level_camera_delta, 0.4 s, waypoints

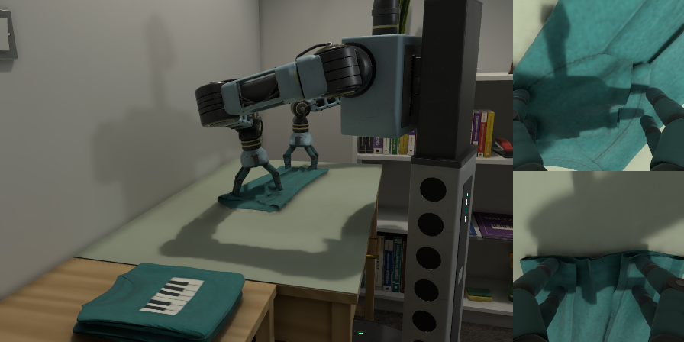R 155 393 1592, 0 100 -1, 93 0 -36, 85, tips 18 -52 133, 19 49 132, -19 49 133, -19 -48 133. L -2 390 1300, 15 99 2, 97 -16 17, 112, tips 19 60 131, 19 -80 123, -19 -80 124, -19 59 131. Base. Camera 413, -1 25 97, 100 3 0

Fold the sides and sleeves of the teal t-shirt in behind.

R500502501500500500502t500499499i500501499m500502499r500498499 L508501501499500505493t500496501i500518508m500517509r500495501 B500500500
